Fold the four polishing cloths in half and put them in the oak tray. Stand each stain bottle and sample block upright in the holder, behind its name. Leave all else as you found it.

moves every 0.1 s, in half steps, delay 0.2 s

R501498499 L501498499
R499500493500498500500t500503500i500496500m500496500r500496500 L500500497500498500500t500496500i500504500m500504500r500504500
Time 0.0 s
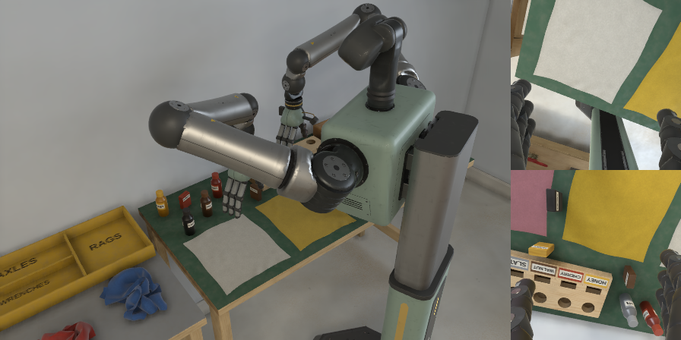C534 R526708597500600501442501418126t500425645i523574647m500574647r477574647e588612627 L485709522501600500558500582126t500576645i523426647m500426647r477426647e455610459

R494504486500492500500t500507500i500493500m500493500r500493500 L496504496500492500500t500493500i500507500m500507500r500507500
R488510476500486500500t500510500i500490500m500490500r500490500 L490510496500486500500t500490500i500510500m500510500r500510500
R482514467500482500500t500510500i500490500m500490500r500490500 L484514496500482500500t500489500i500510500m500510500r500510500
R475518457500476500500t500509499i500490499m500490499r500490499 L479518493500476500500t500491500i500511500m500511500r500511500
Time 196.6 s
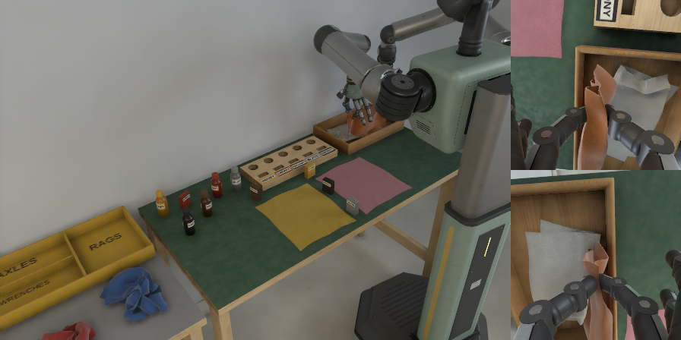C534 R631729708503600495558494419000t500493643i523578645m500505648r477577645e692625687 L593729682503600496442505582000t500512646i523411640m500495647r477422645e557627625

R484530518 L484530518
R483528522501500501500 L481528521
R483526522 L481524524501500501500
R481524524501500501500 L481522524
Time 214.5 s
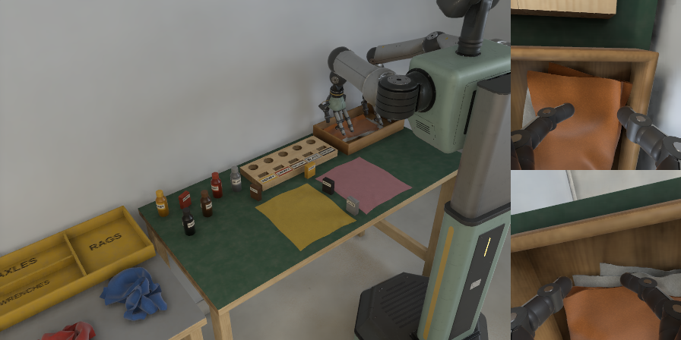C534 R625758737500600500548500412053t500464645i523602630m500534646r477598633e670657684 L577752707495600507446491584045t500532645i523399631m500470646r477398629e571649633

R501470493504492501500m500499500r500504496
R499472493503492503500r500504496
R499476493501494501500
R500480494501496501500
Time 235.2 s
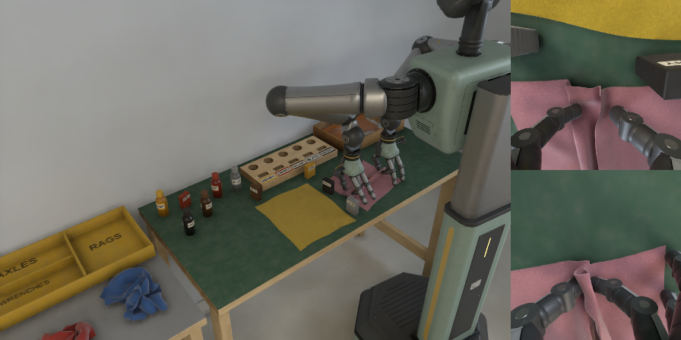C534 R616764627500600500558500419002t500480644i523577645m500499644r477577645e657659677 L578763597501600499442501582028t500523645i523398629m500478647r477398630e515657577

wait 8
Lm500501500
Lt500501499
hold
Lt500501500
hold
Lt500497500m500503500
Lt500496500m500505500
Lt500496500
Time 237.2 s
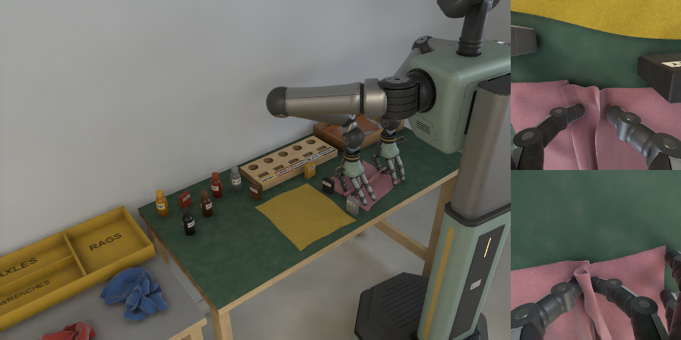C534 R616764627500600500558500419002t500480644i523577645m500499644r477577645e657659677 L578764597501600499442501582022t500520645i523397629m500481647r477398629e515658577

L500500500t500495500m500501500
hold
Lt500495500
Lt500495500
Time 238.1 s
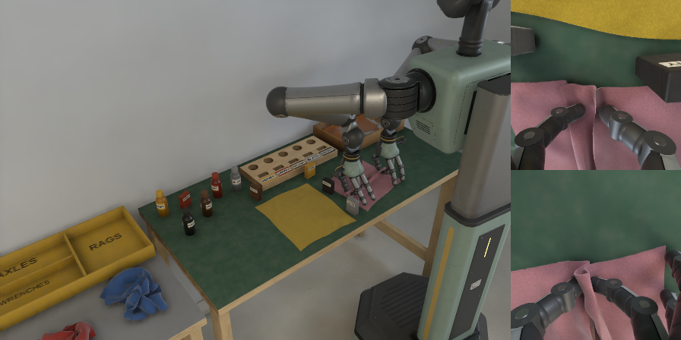C534 R616764627500600500558500419002t500480644i523577645m500499644r477577645e657659677 L577764598501600499442501582013t500513646i523397629m500482647r477398629e515658576

Lt500491496m500513495r500508506
Li500506505r500507506
Li500506505r500506505
L503500500t500495498i500506505r500507505
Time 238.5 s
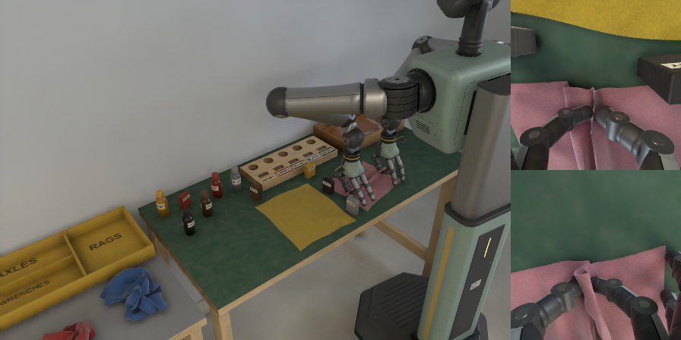C534 R616764627500600500558500419002t500480644i523577645m500499644r477577645e657659677 L578765597501600499442501582001t500508643i523402633m500490644r477402633e515658577

Li500507505r500506504
hold
L501502499r500504503
Li500502501r500505503
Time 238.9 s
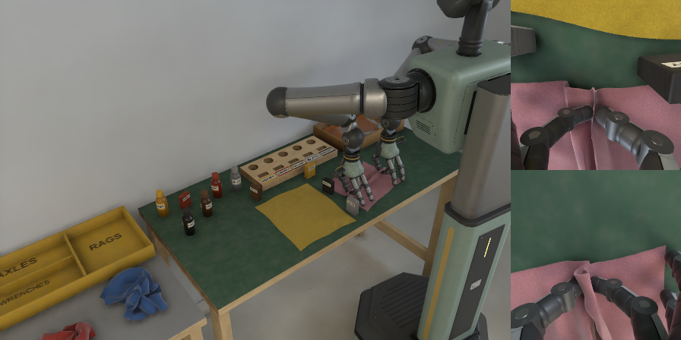C534 R616764627500600500558500419002t500480644i523577645m500499644r477577645e657659677 L578765597501600499442501582000t500508643i523408638m500490644r477410639e515658577

Li500503502m500507498r500503502
Li500503502r500500499
Li500503502r500501500
Li500501500
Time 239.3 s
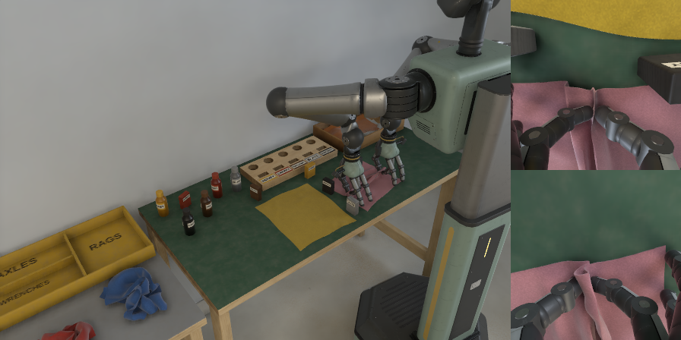C534 R616764627500600500558500419002t500480644i523577645m500499644r477577645e657659677 L578765597501600499442501582000t500508643i523412641m500490644r477415642e515658577

Lr500505502
R503500500 L503498500r500505502
R503496500499500499500 L503494500i500503501r500505502
R503490500497500497500 L503488500497500500500t500494498i500505502m500508497r500504502
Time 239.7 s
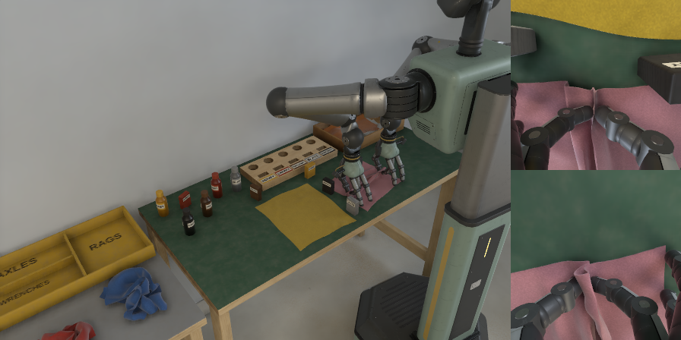C534 R616764627500600500558500419002t500480644i523577645m500499644r477577645e657659677 L578765597501600499442501582000t500508643i523415642m500490644r477416642e515658576

R503482500 L501482501i500505502
R503474500496500499500m500493497 L503474503499500499500i500505502
R501468501494500497500 L504468504497498497500
R503462503494500494500 L503462506494500497500
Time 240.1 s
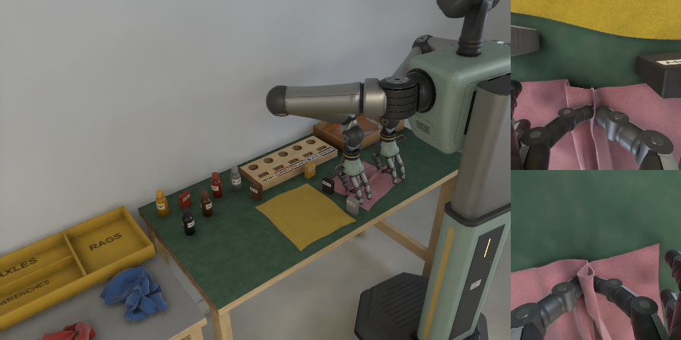C534 R617762627501600499558498419001t500481644i523577645m500499644r477577645e658658678 L578763598501600498442503582000t500508644i523419644m500490645r477422645e515657577

R504458504494500494500 L503458509494500497500
R504454507494500497500t500507498 L504454510494500497500
R504450510496500499500 L506450514
R506450514497500497500 L505448517497500500500
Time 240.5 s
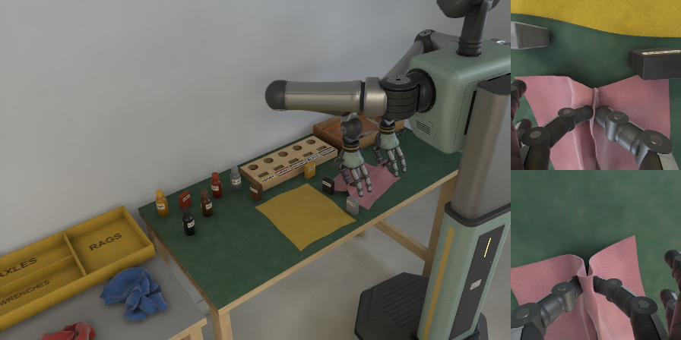C534 R617754628504600494558493419000t500481644i523577645m500499644r477577645e660653679 L578755599503600495442506581000t500508644i523422645m500490645r477423645e515652577

R507450516e514454509 L505450520
R505452517499500499500e513440504 L505452523499500499500e506464511
R505452520e516440504 L507454524e506462511
R508456526e524456507 L508456528e507460516
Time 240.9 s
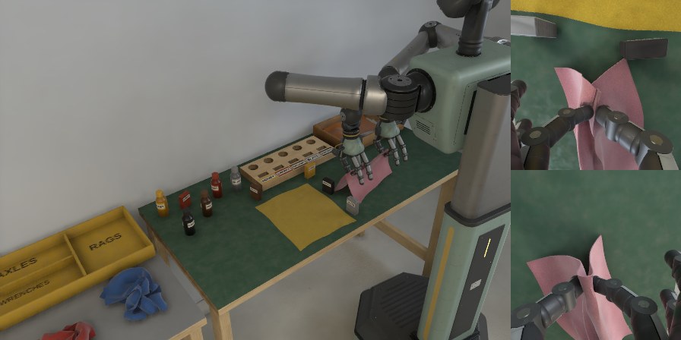C534 R618743631506600492558490419000t500481644i523577645m500499644r477577645e663645681 L578744603504600493442509581000t500508644i523422645m500490645r477423645e515645579

R510460530 L510458533e515452524
R511460534 L511460537e517452526
R511462537 L511462537e515462521
R510466535e530466505 L510466535
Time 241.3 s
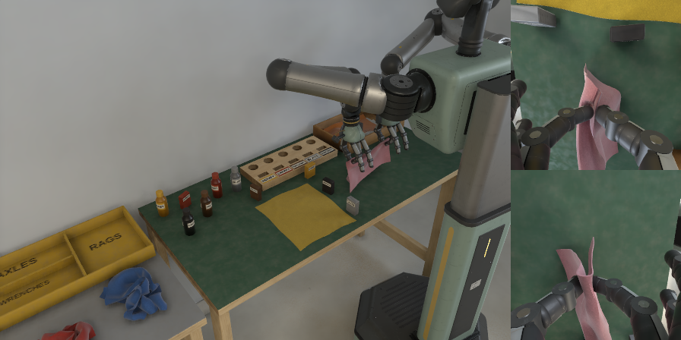C534 R619734636506599492557490419000t500481644i523577645m500499644r477577645e668634683 L580734609505600492442509581000t500508644i523422645m500490645r477423645e517635582

R510470530501500501500e524456499 L508470531
R508472526e518460496 L508472526501500501500
R507476521e518472499 L508476523
R507482518 L507482518e514472511
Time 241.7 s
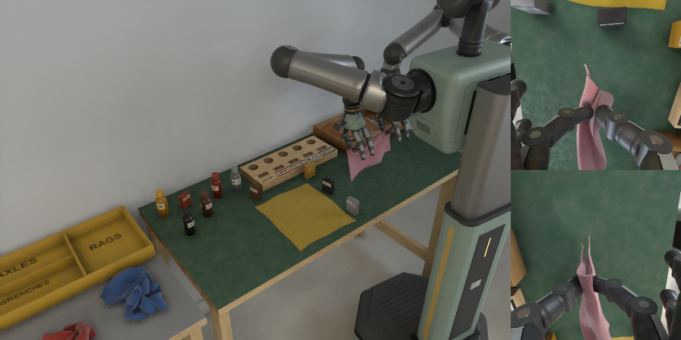C534 R621726644506600492557490419000t500481644i523577645m500499644r477577645e675626684 L581727617505600492442509581000t500508644i523422645m500490645r477423645e520628586

R506484514 L506486514e514468509
R503490509 L504488510e507482504
R503496503 L503494503e501496501
hold
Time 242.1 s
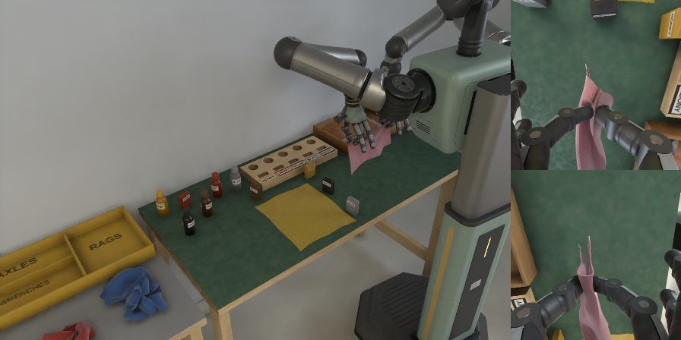C534 R622722648505600492557490419000t500481644i523577645m500499644r477577645e678622684 L582723621504600493442509581000t500508644i523422645m500490645r477423645e523622589

hold
hold
hold
hold
